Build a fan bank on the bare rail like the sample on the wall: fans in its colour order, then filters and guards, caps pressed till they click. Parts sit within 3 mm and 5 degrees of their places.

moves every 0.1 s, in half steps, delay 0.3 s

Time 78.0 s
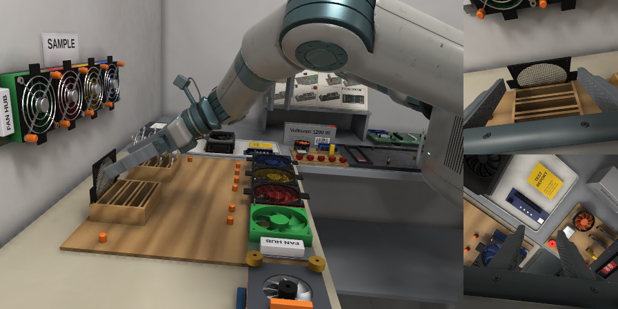C518 R545554557500600500590500544056e613515599 L445566435416553506507500600128e530491361

L458518501
L470512502
hold
hold
hold
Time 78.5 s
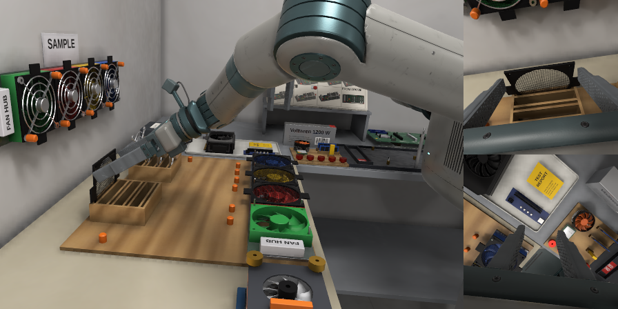C518 R545554557500600500590500544056e613515599 L438569436416554506506500600128e528495363

hold
L502498498500500500460
L502498496500500500460
L502498496500500500460
L502496496500500502490
L502494498500500502490
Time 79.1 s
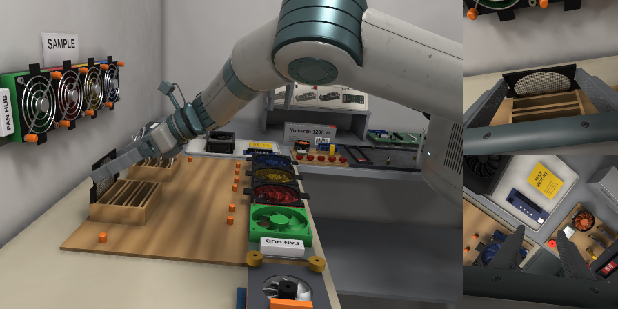C518 R545554557500600500590500544056e613515599 L437569436416553506507500600119e528495363

L502480498500500500490
L502464498
L502438498
L504420498
L510414497500498498500
L519420491501492492500
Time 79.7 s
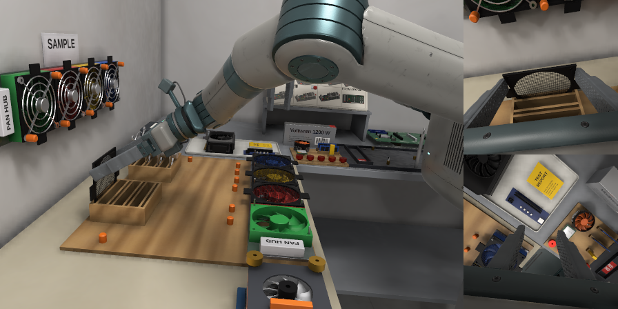C518 R545554557500600500590500544056e613515599 L437566436416553505507500600119e529493363

L542446481500480480500e521442516
L565474469500468468500e518448523
L589498461503458458500e516456525
L604510456506452452500
L614514455510450449500
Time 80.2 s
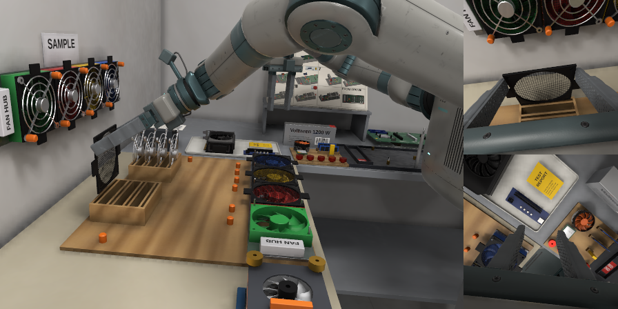C518 R545554557500600500590500544056e613515599 L440553434418558501501500600119e533482363

L618516455512448447500
L622516457516448447500
L622516457518446447500
L621518461524446450500
L619520461526446452500e502512454
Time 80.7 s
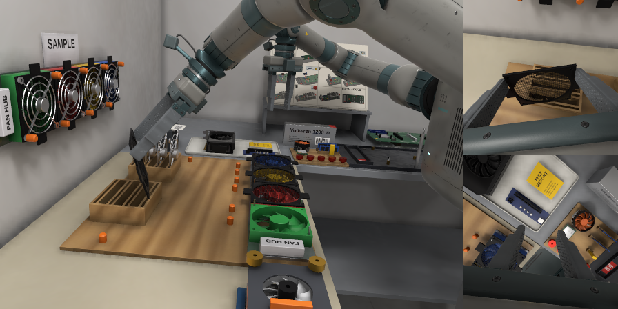C518 R545554557500600500590500544056e613515598 L462555426446582482467499594119e535477364

L619522465530446454500e503516440
L617524465534448454500e506520426
L617528469537448457500
L617530469539446461500
L615534471541446463500
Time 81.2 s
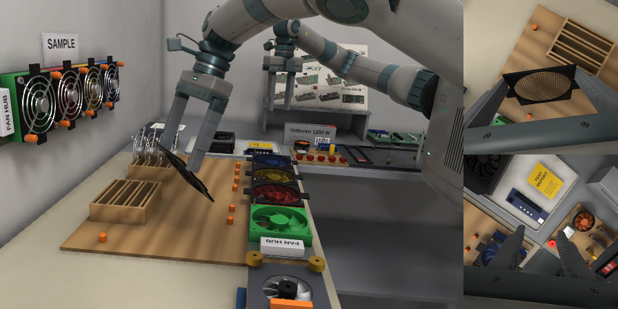C518 R545554557500600500590500544056e613515598 L484559419480597485437499577119e536478355

L614536473545446465500
L612538475547446470500
L608538476548446474500e549562357
L606538476550446476500e564566353
L604538476552448480500e576570351
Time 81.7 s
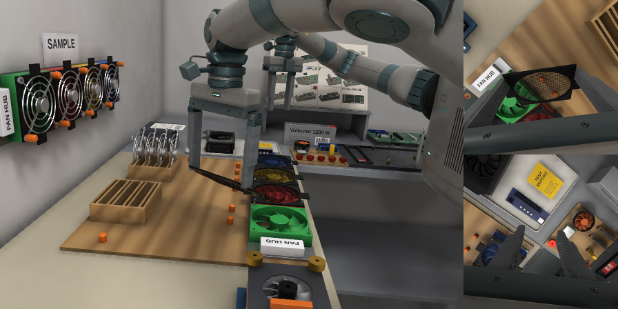C518 R545554557500600500590500544056e613515599 L503565415503600506416499554119e540486332

L598536478551450484500e586578354
L590534479549454488500e591576367
L571536484539462491500
L553538488529474494500
L531530494
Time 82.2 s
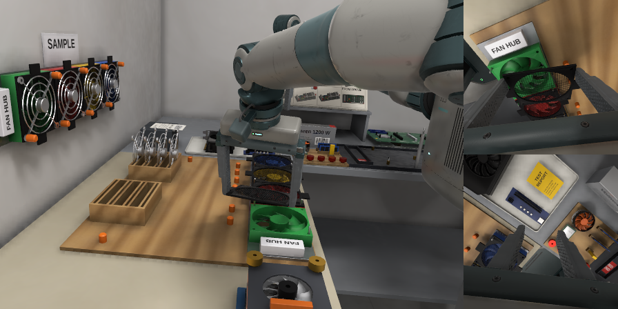C518 R545554557500600500590500544056e613515599 L522572410508591540402499521119e555498305

L516518497508494499500
hold
hold
hold
hold
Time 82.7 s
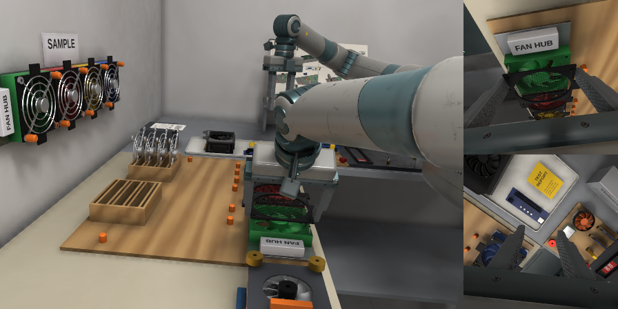C518 R545554557500600500590500544056e613515598 L530578409504584555400500507119e562505295

L502504500498498500500
L502510502494498500500
L502516502
L502520500
L500522498
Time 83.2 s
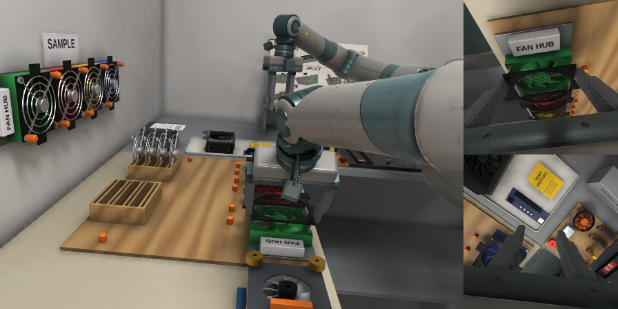C518 R545554557500600500590500544056e613515598 L531579409503584554400500506119e562505296

L502522498
L502516498
hold
hold
hold
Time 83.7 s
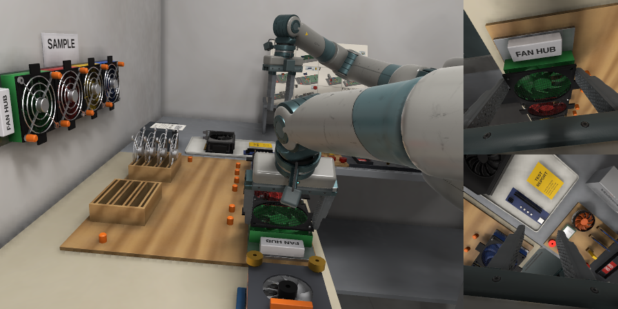C518 R545554557500600500590500544056e613515598 L531583409503585553400500506119e560506297

hold
R481504480508490503500 L502498498500500500510
R459510463515480507495 L502496498
R425520434527466516500 L500476498
R401526412534456523495e385484457 L502452494498502500500
R382530396538448529500e372484446 L514422475492508501500e521458492
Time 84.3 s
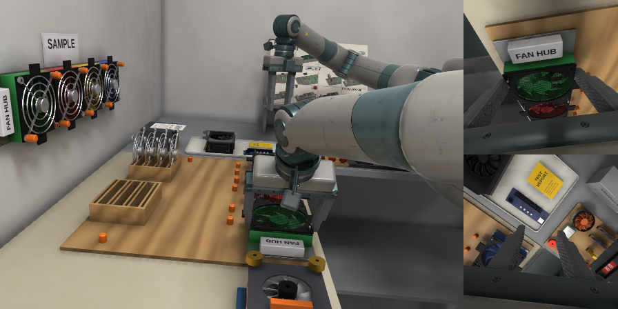C518 R544554556499600501589500546056e610514598 L531583409503585553400500506128e560506297

R372532386537444535500 L528402450484516503500e533444487
R369534381535442539500 L546398419476524504500e548440478
R367536377533442541500 L560402394467532505500e556442474
R365540375531442545500 L570410379461538507500
R363542373526442546500 L570414371457542509500
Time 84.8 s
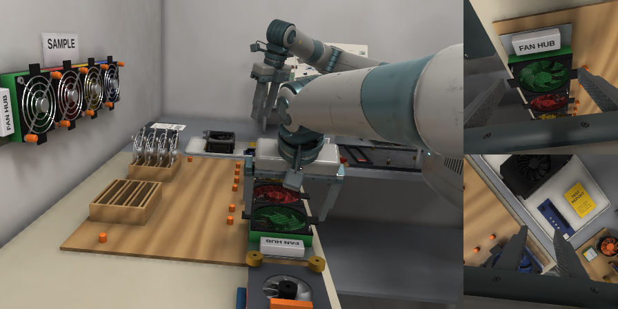C518 R523560539481596520571500570046e587512588 L532572405505587548401499510128e565499295

R364546371524440548500 L571414367457542513500
R366548371520440550500 L569414367457542515500
R371548374516442549500 L566416373459540515500e566470471
R381544378512446549500 L561424382463536515500e562474477
R402536398507454543500 L550436404469530514500
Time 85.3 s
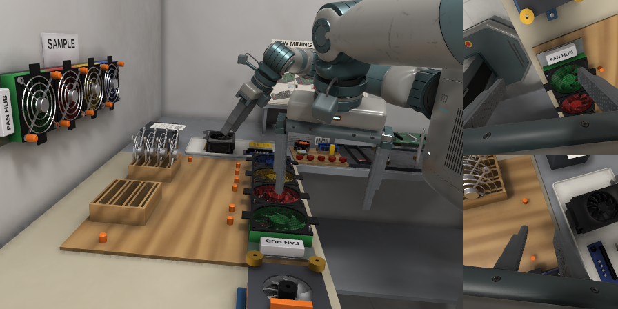C518 R495569513443579523537500593046e568517575 L546553380507597522407498537128e577491288

R424528422503466532500 L538452427477524510500
R454516452502478522500 L524470454483516507500
hold
R490502493500494506500
L504496498498500500500
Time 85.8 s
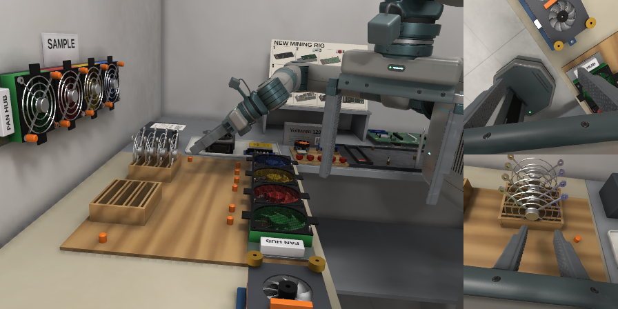C518 R476576494421561508509500600046e561527568 L555542362500600502416499554128e588488283

hold
R502498500
hold
hold
R502500502 L502498502
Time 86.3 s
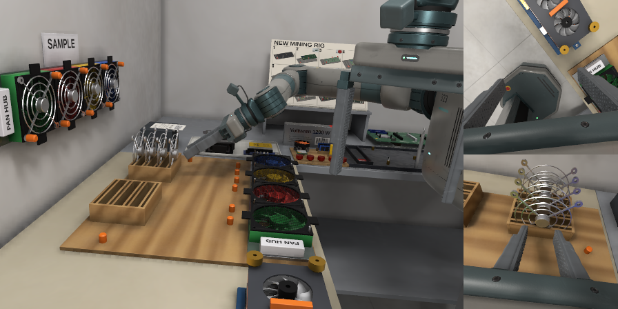C518 R475576493419559505507500600046e561528568 L555541360500600500417500555128e588488284

R504500504 L502498504
hold
hold
R502498502
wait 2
R486504503
R470512504
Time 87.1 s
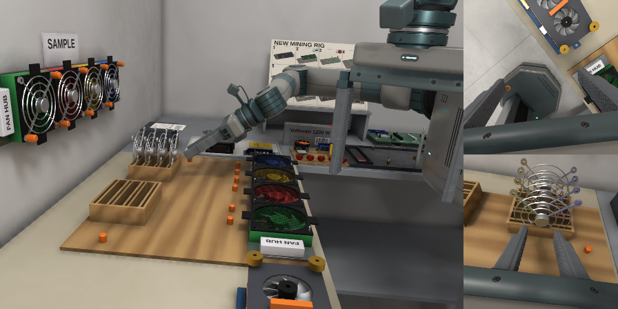C518 R475577493419559505507500600046e561529568 L555541361500600500417500555128e588488284

R460516503
R460516503
R472510502
hold
hold
hold
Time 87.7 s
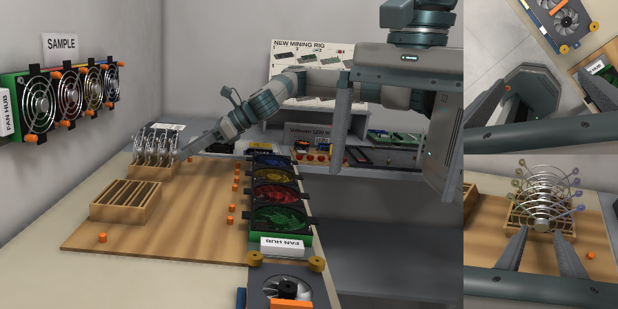C518 R469579494419559506507500600046e559530566 L555541361500600500417500555128e588488284

hold
R502498500500500500460
R502498500500500500460
R502498500500500500468
hold
R502490500
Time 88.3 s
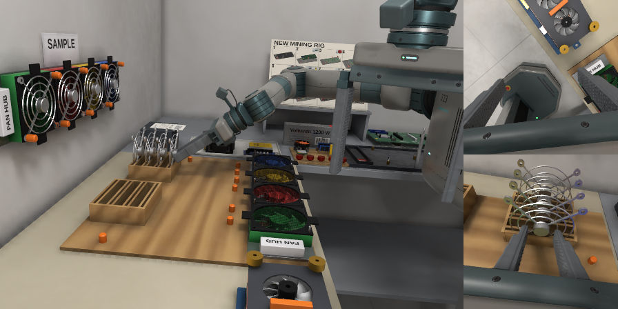C518 R468580494419559506507500600027e559530566 L555541361500600500417500555128e588488284

R502474500
R502450500
R502428502
R504416498500502498500e496446498 Le498498502
R508414495500506496500
R521428482499514488500
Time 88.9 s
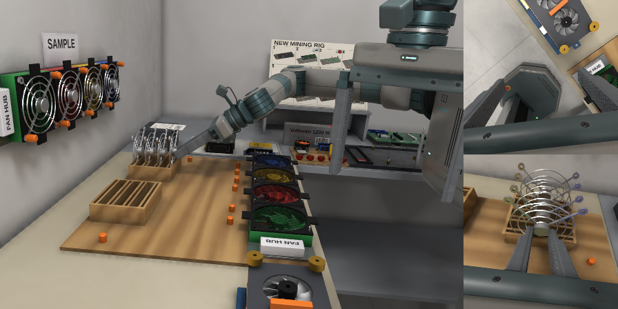C518 R468574494419559505507500600027e559527566 L555541361500600500417500555128e588488284

R539452465496526476500
R556476446493536463500
R569490433489544455500
R578498426488550451500
R582498422484552451500e438464389
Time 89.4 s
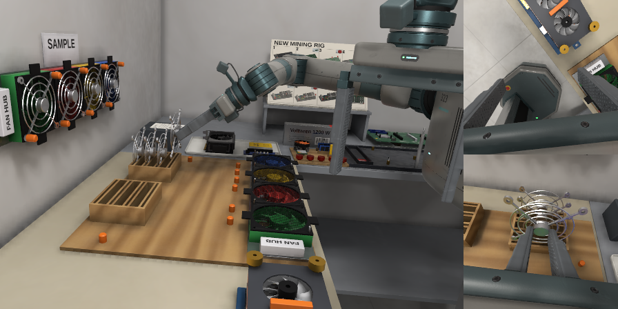C518 R472562490427567512517501598027e554517560 L555541361500600500417500555128e588487284

R587498418480552450500e450452394
R587496416476552452500e463440405
R587496414474552454500e472442416
R585500412469552455500e481448430
R583504410465552457500e486464445
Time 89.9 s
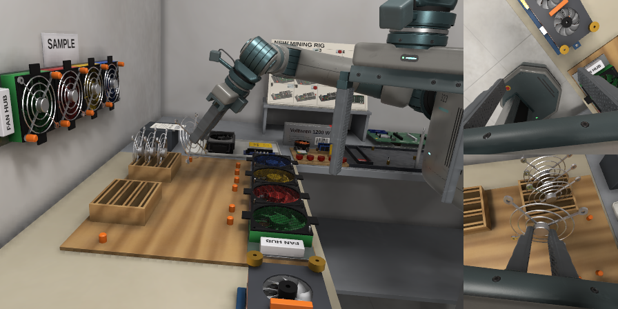C518 R485562477454586523546501589027e543508540 L555541361500600500417500555128e588488284

R581506408463552461500
R582508406459552463500
R580512406456552467500
R578516404454552468500
R576518404454552472500
